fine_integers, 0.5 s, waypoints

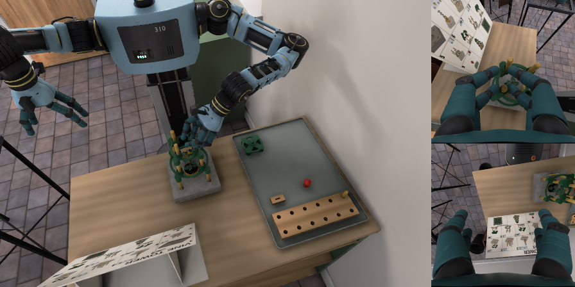R 443 -250 446, 0 0 -100, 0 100 0, 112, tips 19 -66 131, 19 66 131, -19 66 131, -19 -66 131. L 454 77 288, 17 -69 -71, -95 -30 6, 13, tips 19 16 131, 19 -13 131, -19 -15 131, -19 16 132. Base. Camera 960 114 951, -59 4 -81, 16 99 -6
44329,-24999,44557,7,-31387,17,11170,1857,-6589,13114,1857,6576,13119,-1857,6574,13120,-1857,-6573,13120,45413,7711,28756,20436,-14677,7925,1294,1879,1566,13122,1857,-1348,13124,-1857,-1471,13121,-1857,1602,13151,0,0,0

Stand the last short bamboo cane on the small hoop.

44302,-24913,44596,-1,-31395,19,11170,1857,-6583,13116,1857,6567,13122,-1857,6567,13123,-1857,-6567,13122,45571,8698,32256,20442,-14687,7963,2233,1879,1939,13131,1857,-1926,13152,-1857,-1888,13132,-1857,1863,13160,67,25,0
